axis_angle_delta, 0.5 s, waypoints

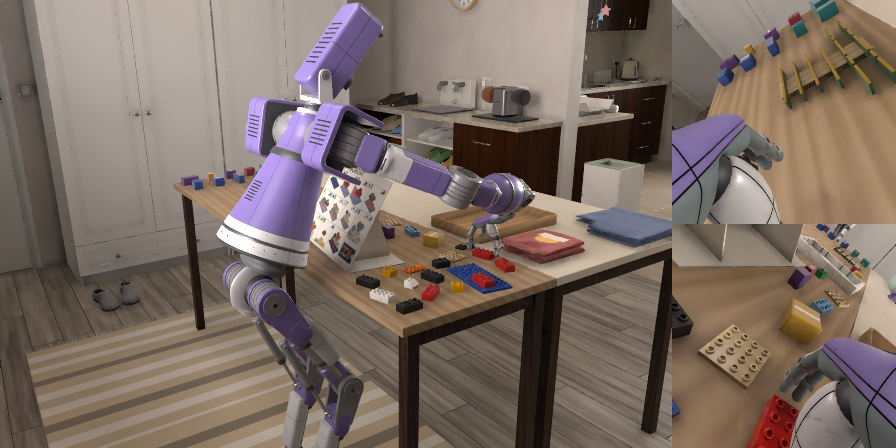R 559 -184 827, 0 0 -100, -16 99 0, 79, tips 15 0 124, 24 94 125, 6 94 125, -10 40 66. L 378 701 888, 0 0 -100, 21 -98 0, 96, tips 15 12 123, 21 -106 124, 4 -106 125, -13 -107 122. Base. Camera -784 -1494 1498, 50 81 -30, 85 -53 -3

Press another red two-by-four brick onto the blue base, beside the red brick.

right position: 0.0 0.0 -0.5; rotation: -0.42 -0.88 -0.22 0.1; gripper: 6.0; thumb: 0.0 1.1 0.0; index: 0.0 -1.2 0.0; middle: 0.0 -1.0 0.0; ring: 0.0 0.0 0.0
left position: 0.0 0.0 0.0
base: 0.0 0.0 0.0
